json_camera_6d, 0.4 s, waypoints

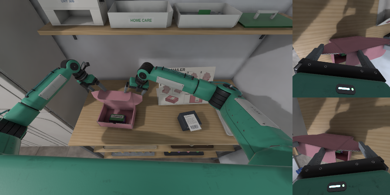R -79 -34 736, -37 48 80, 92 12 36, 107. L -320 -53 749, 38 53 76, 89 2 -46, 107. Base. Head 2 52. Camera 779, 0 -61 -79
{"right": {"position": [-0.079, -0.034, 0.736], "rotation": [-0.077, -0.871, 0.486, 0.924, 0.120, 0.362], "gripper": 0.107}, "left": {"position": [-0.320, -0.053, 0.749], "rotation": [0.254, -0.848, 0.466, 0.889, 0.015, -0.457], "gripper": 0.107}, "base": [0.000, 0.000, 0.000], "head": [0.038, 0.909]}

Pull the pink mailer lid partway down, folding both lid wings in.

{"right": {"position": [-0.082, -0.019, 0.734], "rotation": [0.151, -0.864, 0.481, 0.931, 0.287, 0.225], "gripper": 0.101}, "left": {"position": [-0.319, -0.037, 0.746], "rotation": [0.023, -0.875, 0.484, 0.933, -0.155, -0.324], "gripper": 0.103}, "base": [0.000, 0.000, 0.000], "head": [0.039, 0.908]}
